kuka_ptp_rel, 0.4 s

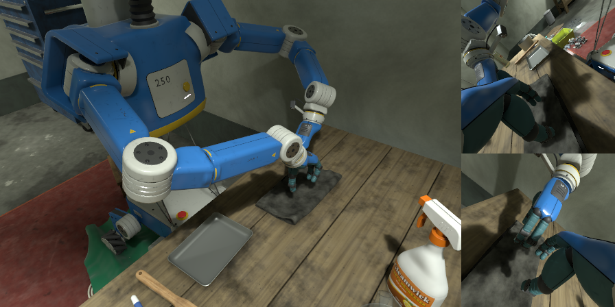R joints 69 33 -77 92 76 -43 -3, 525 92 76, 1 1 -100, 25 97 1, 60, tips 15 10 125, 21 84 125, 4 85 126. L joints 42 69 -58 111 99 -50 -46, 470 170 74, 0 -1 -100, -11 99 -1, 59, tips 15 -10 124, 21 -84 125, 4 -84 125. Torso joints 349. Base. Camera 809 -556 685, -53 62 -58, 79 61 -6

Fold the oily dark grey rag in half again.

R: PTP_REL {A1 -0.72, A2 -8.20, A3 0.92, A4 -13.38, A5 10.04, A6 -1.47, A7 -18.82}
R: GRIP(59.5)
L: PTP_REL {A1 1.48, A2 -5.75, A3 -3.39, A4 -3.47, A5 0.38, A6 -2.63, A7 -8.03}
L: GRIP(59.8)
SET_torso({t1 -1.2})
